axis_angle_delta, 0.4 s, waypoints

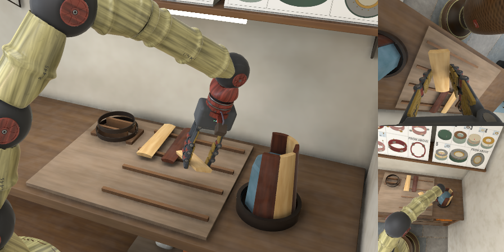R 568 -74 165, -11 25 -96, -77 60 25, 48. Base. Camera -134 -713 839, 62 59 -52, 70 -72 1

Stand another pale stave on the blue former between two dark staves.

position: 5.1 -1.6 0.8; rotation: -0.47 0.54 0.70 25.6; gripper: 3.6
base: 0.0 0.0 0.0
